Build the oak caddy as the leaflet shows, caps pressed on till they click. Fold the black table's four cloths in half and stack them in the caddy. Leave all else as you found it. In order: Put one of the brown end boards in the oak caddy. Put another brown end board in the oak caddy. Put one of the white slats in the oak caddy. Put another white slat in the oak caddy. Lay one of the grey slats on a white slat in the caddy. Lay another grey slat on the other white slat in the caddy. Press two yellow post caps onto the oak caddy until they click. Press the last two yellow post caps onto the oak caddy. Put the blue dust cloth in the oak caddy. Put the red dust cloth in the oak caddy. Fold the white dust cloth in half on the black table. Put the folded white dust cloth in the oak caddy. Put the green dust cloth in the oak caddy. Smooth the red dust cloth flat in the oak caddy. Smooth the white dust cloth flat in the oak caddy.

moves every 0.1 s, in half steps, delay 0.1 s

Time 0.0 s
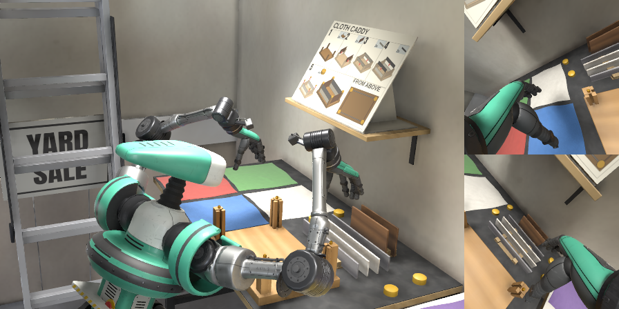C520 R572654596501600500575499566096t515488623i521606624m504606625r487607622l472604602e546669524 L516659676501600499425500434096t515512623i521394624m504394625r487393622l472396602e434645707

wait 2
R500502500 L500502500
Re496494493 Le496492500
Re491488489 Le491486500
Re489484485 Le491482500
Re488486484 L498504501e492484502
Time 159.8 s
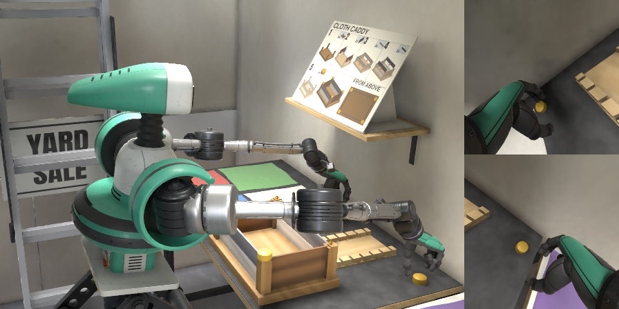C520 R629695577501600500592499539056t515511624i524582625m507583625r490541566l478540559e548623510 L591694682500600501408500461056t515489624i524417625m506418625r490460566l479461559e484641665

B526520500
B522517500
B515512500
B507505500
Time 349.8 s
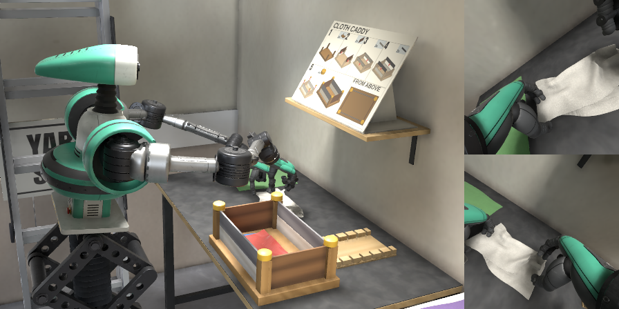C520 R544689698495599511592500539040t515519625i524574625m506574626r490540566l479539560e503633599 L532710738505599490408501461047t515484625i524422625m506422625r490460566l478461560e426640750

L499506498
L499508498
hold
hold
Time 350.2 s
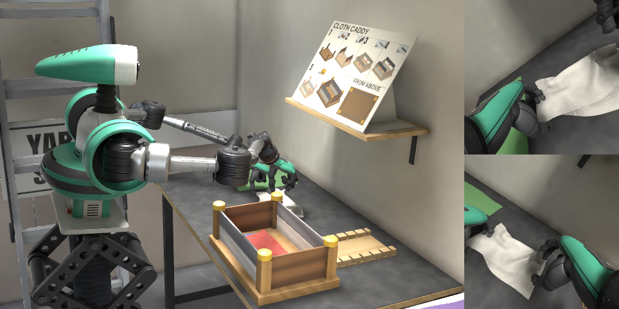C520 R544689698495599511592500539040t515519625i524574625m506574626r490540566l479539560e503633599 L532710738506599491408501461047t515484625i524422625m506422625r490460566l478461560e426640750

hold
L499508498
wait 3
L498508497500500500500
L496508497501500497500m501498502
hold
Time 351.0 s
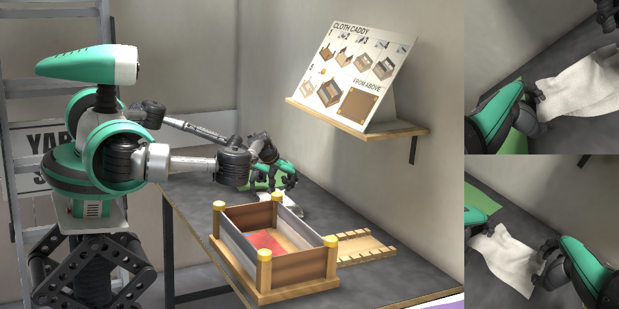C520 R544689698495599511592500539040t515519625i524574625m506574626r490540566l479539560e503633599 L532710738506599491408502460047t515484625i524422625m506423625r490460566l478461560e426641750

L499508498500500500500
Lt500502500
hold
hold
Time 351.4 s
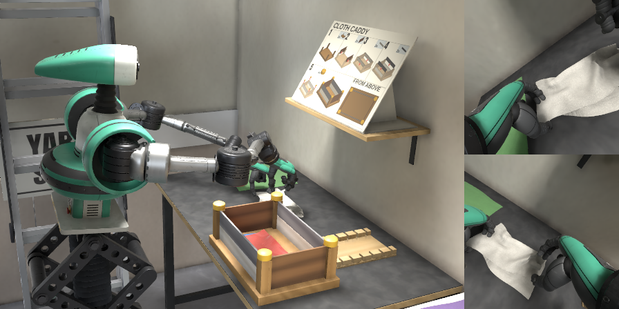C520 R544689698495599511592500539040t515519625i524574625m506574626r490540566l479539560e503633599 L532710738508599492408504460047t515484625i524422625m507423626r490460566l478461560e426641750

Lt500495500i500505500m500505500
hold
Li500505500m500506500
Lt501494500i500505500m500506500
L497508499
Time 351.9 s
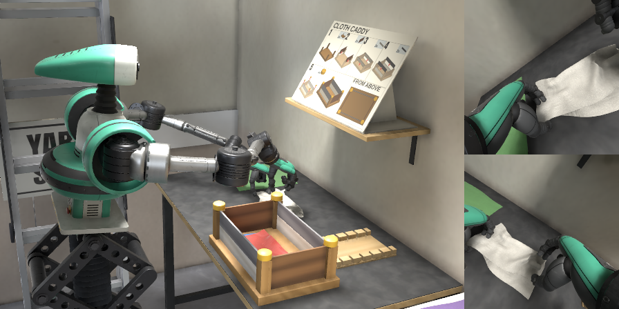C520 R544689698495599511592500539040t515519625i524574625m506574626r490540566l479539560e503633599 L532710738508599492408504460041t514482625i524427625m506425626r490460566l478461560e426641750

Lt501494500i500505500m500501500
Lt500494499i500505500
hold
Lt500495500i500505500
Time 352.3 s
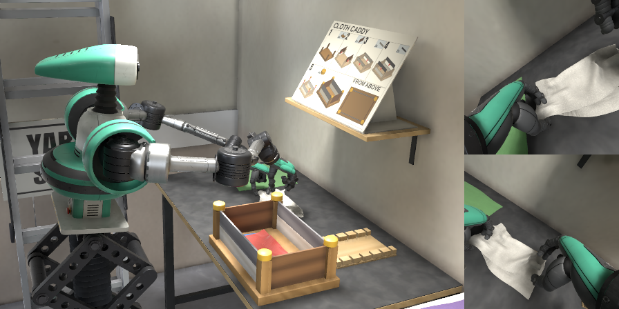C520 R544689698495599511592500539040t515519625i524574625m506574626r490540566l479539560e503633599 L532710738508599492408504460031t515475624i524433625m507425625r490460566l478461560e426641750

Lt500497500i500505500m500501500
L497510499t500497500i500505500
Lt500496500i500505500
L497508499i500505500
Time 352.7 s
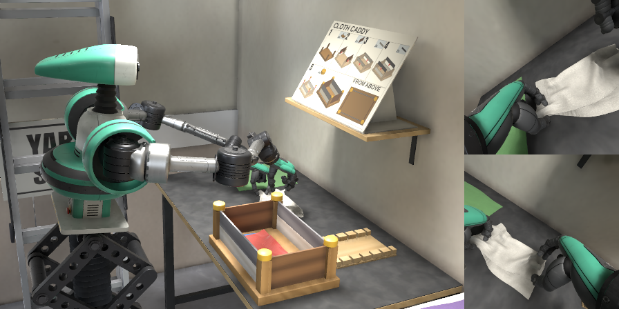C520 R544689698495599511592500539040t515519625i524574625m506574626r490540566l479539560e503633599 L532710738508599492408504460025t515472624i524439625m507425625r490460566l478461560e426641750

Lt500496500i500505500m499500500
Lt500495500i499506500
Lt500494500i499506500
Li499507499
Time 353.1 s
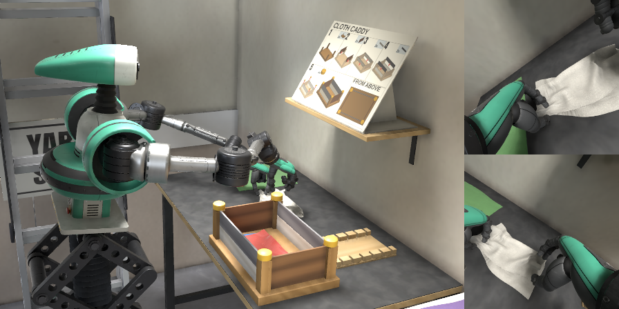C520 R544689698495599511592500539040t515519625i524574625m506574626r490540566l479539560e503633599 L532710737508599492408504461020t515470625i524444626m506425625r490460566l478461560e426641750

Lt500493499i500507499m501499500
Lt501492499i500507498
Lt500492499
L501508502t500491499
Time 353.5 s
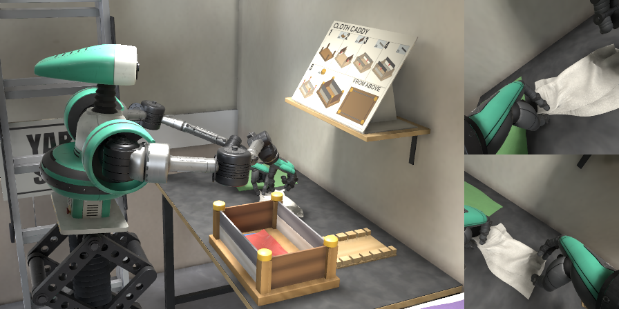C520 R544689698495599511592500539040t515519625i524574625m506574626r490540566l479539560e503633599 L532710737507599492408503461015t515468626i524452625m507426625r490460566l478461560e426641750

Lt500490499i500501500
Lt500491499
Lt501488498
hold
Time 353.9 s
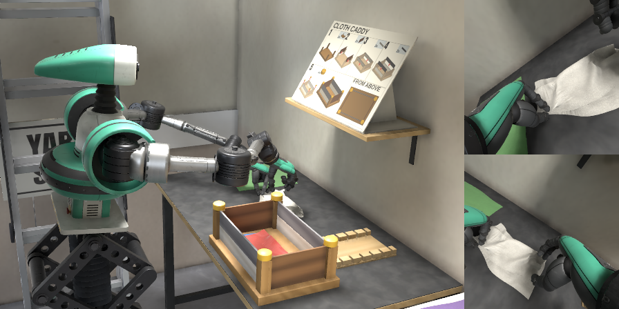C520 R544689698495599511592500539040t515519625i524574625m506574626r490540566l479539560e503633599 L532710737507599492408503461010t514464626i524453625m507425625r490460566l478461560e426641750

L501506502t500490499
Lt500492499
Lt502481493i497507497m499507499r500500499l501500499
L499508503t504465484i494514494m499516496r500500497l501500497
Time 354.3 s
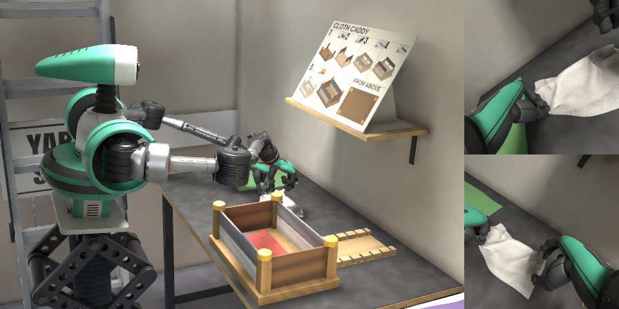C520 R544689698495599511592500539040t515519625i524574625m506574626r490540566l479539560e503633599 L532710737507599492408503461005t514459626i524453625m507425625r490460566l478461560e426641750

Lt506458475i492519490m499521493
Lt508464478r500500497l501500497
Lt508468480i493514492r500500497l501500497
hold
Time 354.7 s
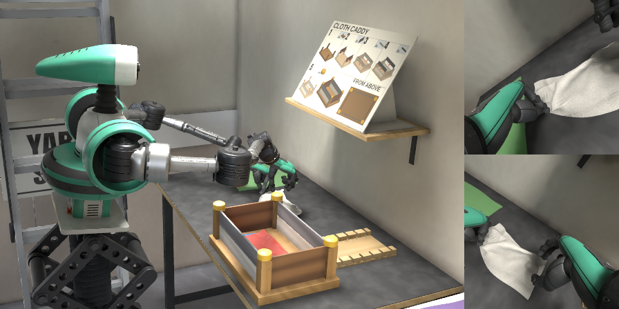C520 R544689698495599511592500539040t515519625i524574625m506574626r490540566l479539560e503633599 L532711737507599492408504461000t512447622i523457623m506433623r490460562l479461556e426641750

Lr500500497l500500498
Lr500500497l500500498
Ll500500498
Lr500499498l500499498
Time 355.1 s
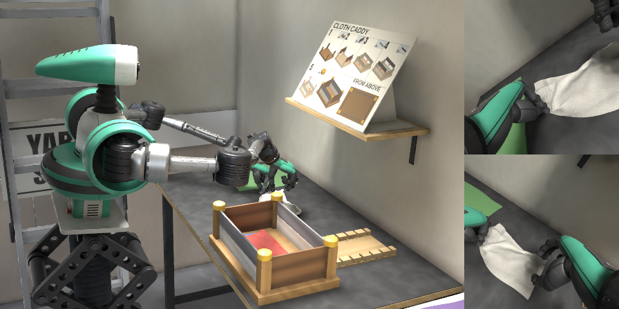C520 R544689698495599511592500539040t515519625i524574625m506574626r490540566l479539560e503633599 L532711737508599492408504461000t512446622i523458623m506433623r490460559l479461553e426641750

Rt500497500i500503500m500504500 L499502503t508470482i495512493m500513495
R502506499t500495500i500505500m500505500 L499496503t506488493i499501499m500508498r500500501l500500501
R503512501 L500490500t504517502i502482503m500498501r499499505l500501506
R503518501 L500480500t503529503i504469504m500493502r500500506l500501505
R503524501 L500472500t504531503i502475503m500492502r500500504
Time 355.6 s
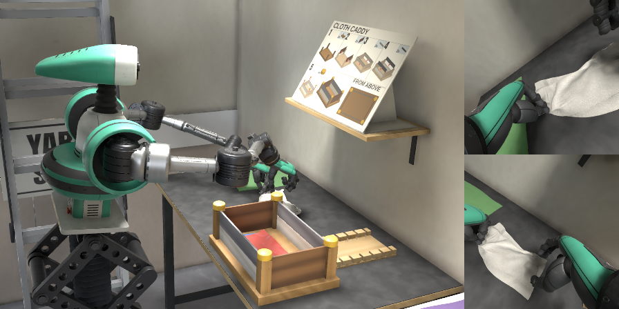C520 R545690698495599511592500539048t515515625i524578625m506578626r490540566l479539560e503634600 L532710737507599492408503461000t512447621i523455623m506433623r490460559l479461554e425641750

R504528500499500498500 L499468498t502527501i500482500r500500502l500500502
R504530500 L498466497t500512500i498493499r500500502
R504530500 L497464499l500500502
R504530500 L495464498498500501500r500500502
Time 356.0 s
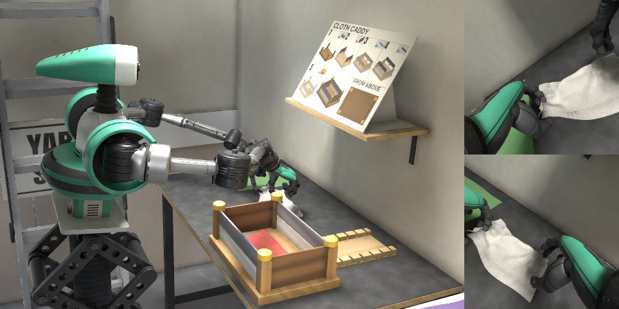C520 R546696698496599511592500539049t515515625i524579625m506579626r490540566l479539560e502636601 L532703737507599492408503460039t516480624i524427625m506425625r490460564l478461558e424638751

R504530500502498499500 L495466498497500502500t500499500
R505530502 L495464496
R506530499 L495466496499500503500
R504528500 L495468498499500503500
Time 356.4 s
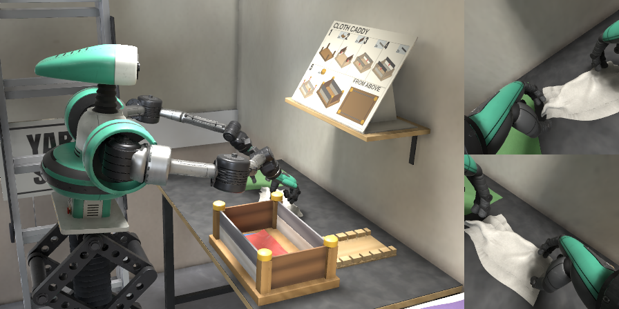C520 R547703698496599511592499540049t515515625i524579625m506579626r490540566l479539560e501640602 L531696737507599490408502461040t515481624i523426625m506425625r490460566l478461559e423635753

R503524501 L496470497497500502500
R503520501499500498500 L496476497
R502514499 L496484497
R502508499 L497490499
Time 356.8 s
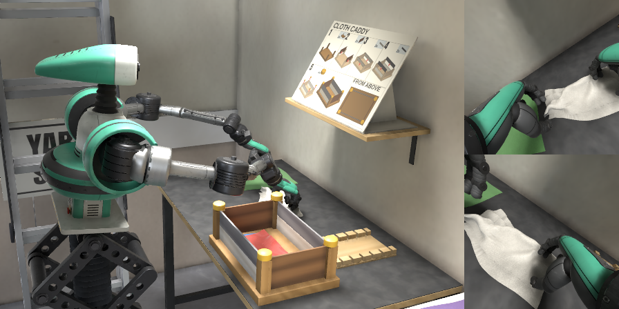C520 R548709698496599511592499540049t515515625i524579625m506579626r490540566l479539560e500642603 L530689736505599489408500460040t515481624i523426625m506425625r490460566l478461559e422633754

hold
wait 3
R500500500
R500502500
R498504501
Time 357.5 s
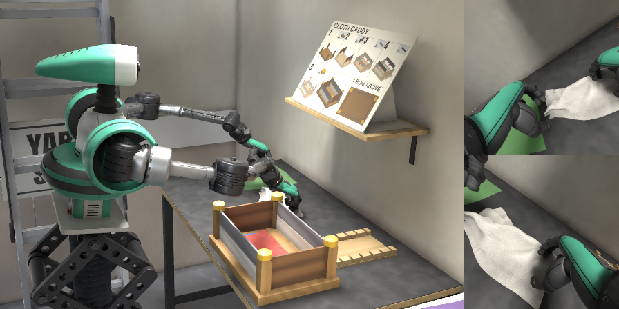C520 R548710698496599511592499539049t515515625i524579625m506579626r490540566l479539560e500643603 L529688736505599489408500461040t515481624i523426625m506425625r490460566l478461559e422633754

R498504501
R500504500
R500504500
R498504501
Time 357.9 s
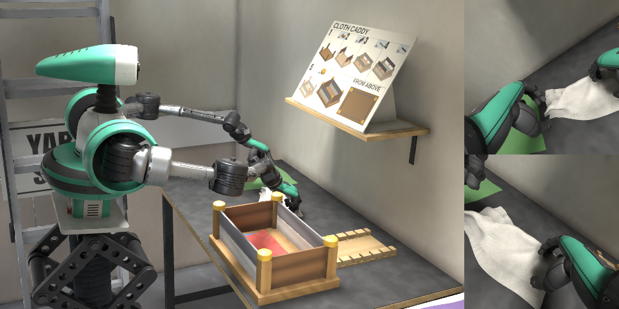C520 R548711698496599511592499539049t515515625i524579625m506579626r490540566l479539560e500643604 L529688736505599489408500461040t515481624i523426625m506425625r490460566l478461559e422633754

R498504501
Rm500501500
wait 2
R500504500
hold
Rt500500499
Rt500501499i500499500m500499500
R498502501t501506500i500497500m500498500 L503502501501500502500
R498496501t501516498i499493499m500493499r500501498l500501498 L504506503e508494498
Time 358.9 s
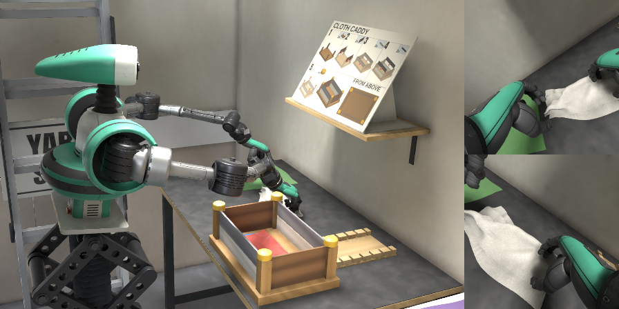C520 R548711698497599511592499539050t515514624i524579625m506579625r490540566l479539560e500643604 L529688736505599489408500461040t515481624i523426625m506425625r490460566l478461559e422633754

R500488500t502525495i499488498m500488497r500500497l501500497 L507512505
R501482497i499489498m500489497l501500497 L509516509503500501500
R500474500t499489502i501504501m500504501r500500502l500500502 L510520510
R499472498r500500502l500500502 L511522512503500501500
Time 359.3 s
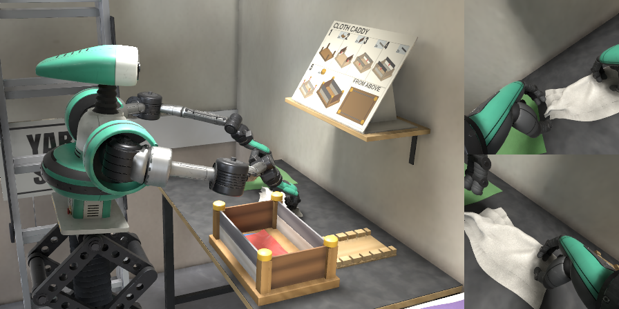C520 R548709698496599511592499540016t517536620i523568624m506568622r490540563l479539557e500642603 L531691737504599490408500461040t515481624i523426625m506425625r490460566l478461559e424633753

R499480498r500500502 L508516507503500501500
Ri500503500m500503501r500500501l500500501 L504506503
hold
R500498500
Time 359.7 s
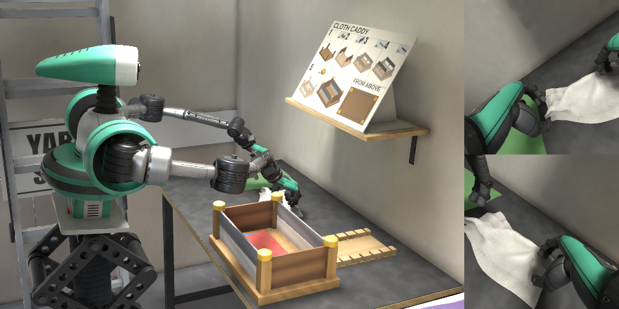C520 R548705698496599511592499540042t515518624i524576625m506576625r490540566l479539559e501641603 L533694739503600491408500461040t515481624i523426625m506425625r490460566l478461559e426634752

Lt500496500i500505500m500505500
hold
Lt500496500i500505500m500505500
Lt500496500i500505500m500505500
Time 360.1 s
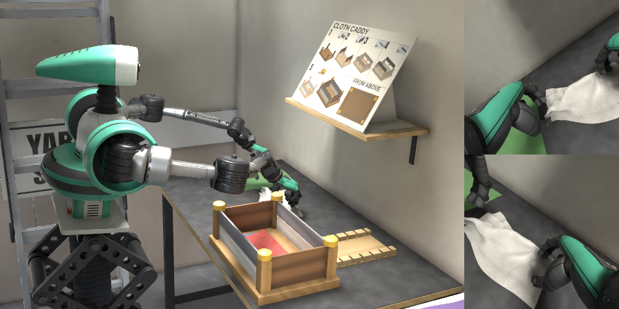C520 R548705698496599511592499540043t515518624i524576625m506576625r490540566l479539560e501641603 L533694739504600492408500461033t516477624i523430625m506429625r490460566l478461559e426634752

Li500505500m500505500
Lt499497500i500505500m500505500
Lt499497500i500505500m500505500
Lt500496500i500505500m500505500
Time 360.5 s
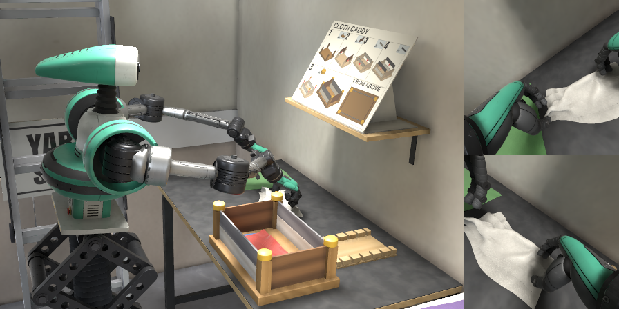C520 R548705698496599511592499540043t515518624i524576625m506576625r490540566l479539560e501641603 L533694739504600492408500461023t515474624i524436626m506435625r490460566l478461559e426634752

Lt500496500i500506500m500505500
Lt500496500i500506500m500505500
Lt500496500i500506500m500505500
Lt500496500i500506500m500505500
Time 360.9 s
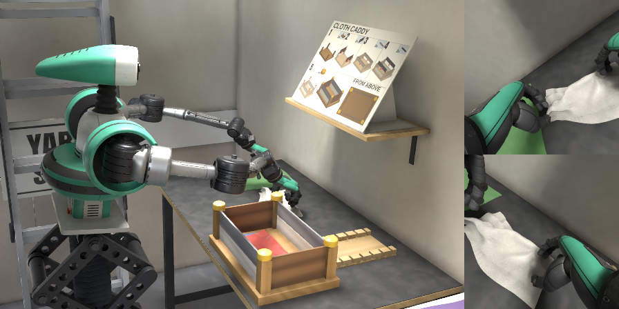C520 R548705698496599511592499540043t515518624i524576625m506576625r490540566l479539560e501641603 L533694739504600492408500461012t515469624i524443626m506442626r490460566l478461559e426634752

Lt500496500i500506500m500505500
Lt500496500m500505500
Lt500496500m500504499
Lt500495500
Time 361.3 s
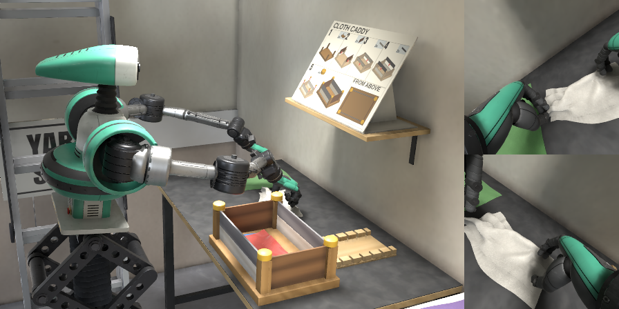C520 R548705698496599511592499540043t515518624i524576625m506576625r490540566l479539560e501641603 L533694739504600492408500461001t515465624i524449626m506448626r490460566l478461559e426634752

Lt500495500m500501500
Lt500495500
Lt500498500i500501499
Lt501491497i499505498m500505498r500500499l501500499
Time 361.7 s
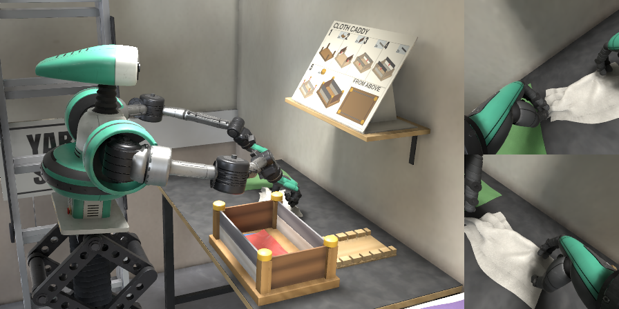C520 R548705698496599511592499540043t515518624i524576625m506576625r490540566l479539560e501641603 L533694739504600492408500461000t515460625i524449626m506449625r490460566l478461559e426634752

Lt502478490i497511495m499511494r500500497l501500498
Lt503472486i496514494m498514492l501500497
Lt502481492i497509496m499509495r500500497
Lt501491497i498505498m499504498r500500497l501499497
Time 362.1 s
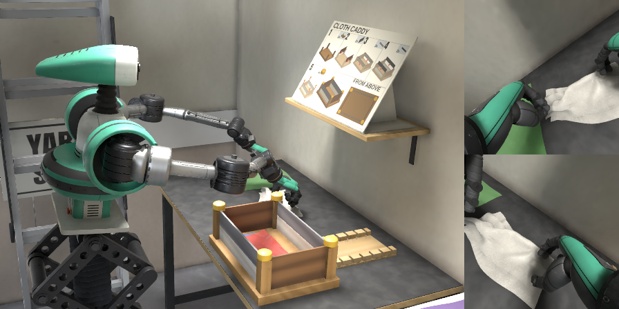C520 R548705698496599511592499540043t515518624i524576625m506576625r490540566l479539560e501641603 L533694739504600492408500461000t516456623i525452625m507452624r490460563l479461557e426634752

Lt500500499i498500500m498499500r500500497
Lt500500499r500500497l500500498
Lt500499499r499499498l500500498
Li500501499l499499499
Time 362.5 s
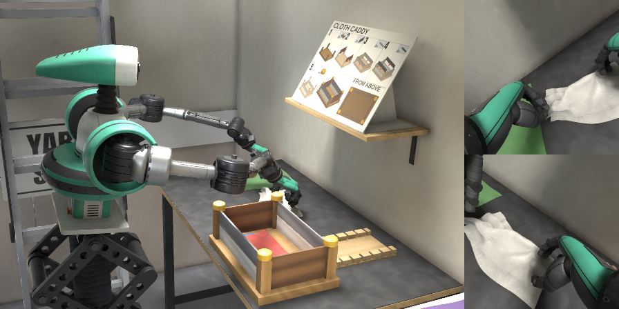C520 R548705698496599511592499540043t515518624i524576625m506576625r490540566l479539560e501641603 L533694739504600492408500461000t516459623i524450626m506451624r490460559l479460554e426634752

Lr499499500l500499500
Ll500500501
Lr500500501
Li499502500
hold
Lm500501500
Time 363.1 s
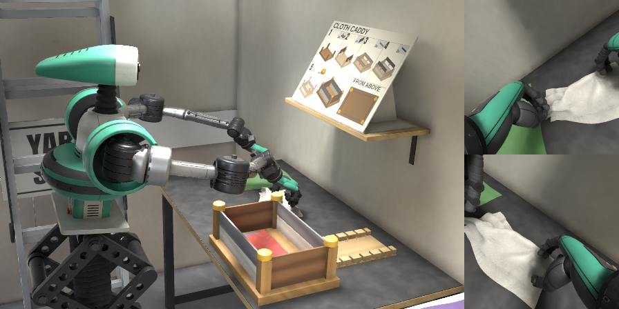C520 R548705698496599511592499540043t515518624i524576625m506576625r490540566l479539560e501641603 L533694739504600492408500461000t516458623i524449625m506450624r490459560l478460554e426634752

hold
hold
R499498498 L500502500t501499500i500500499m501499500r500500501l501500501
R499496498 L501504502t500508501i501491501m501490501r500500502
R500492500 L504506503t500518501i501481501m501479502l501501504
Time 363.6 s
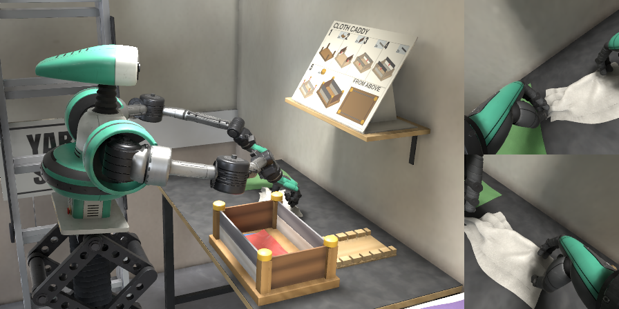C520 R548705698496599511592499539043t515518624i524576625m506576625r490540566l479539560e501641602 L533694739504600492408500461000t516459623i524449625m506450625r490459561l479460555e426634752

R500488500 L505508504t500521501i500482501m500478501r500500502l500501504
R499486498 L505510504503500501500i499484499m500484499r500500502l500501504
R499486498 L506510506t499507500m500493499r500500502l500500502
R499486498 L505510504502500499500r500500502
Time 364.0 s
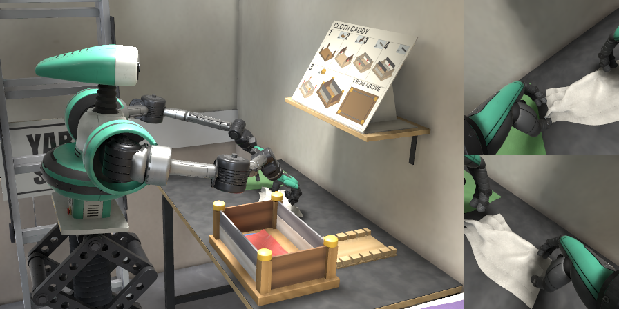C520 R548702698497599511592499540043t515518624i524576625m506576625r490540566l479539560e501640602 L534696740503600493408500461036t516479625i524429626m507427625r490459563l479461559e427635751

R501486497 L505512504r500500502
R501486497498500501500 L505512504
R501486497 L504512503
R500486500 L503512501502500499500
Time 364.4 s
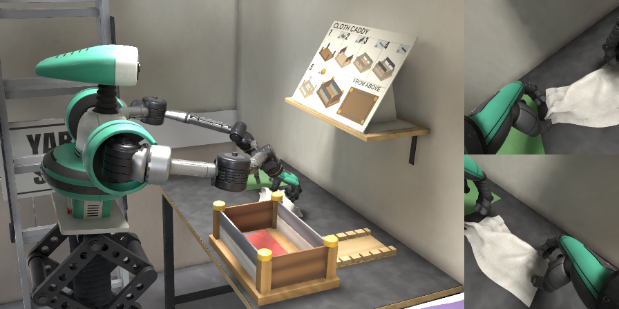C520 R548700697496599510592499540043t515518624i524576625m506576625r490540566l479539560e502638601 L535699741504600493408501461040t515480625i524426625m507426625r490459565l479461560e428636750

R499486498 L501514502
R499486498 L501514502
R501486497 L501514502
R499486498 L501514502
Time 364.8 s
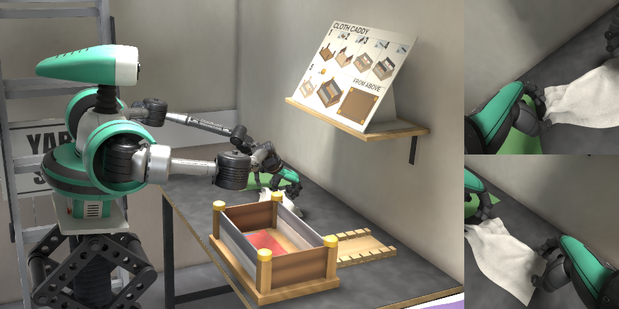C520 R548697697496599510592499540043t515518624i524576625m506576625r490540566l479539560e502637601 L536702742504600494408501461040t515480625i524426625m507426625r490459566l479461560e428638749

R499484498 L500514500
R502484499 L500512500
R502484499 L500514500
R499486498 L500514500
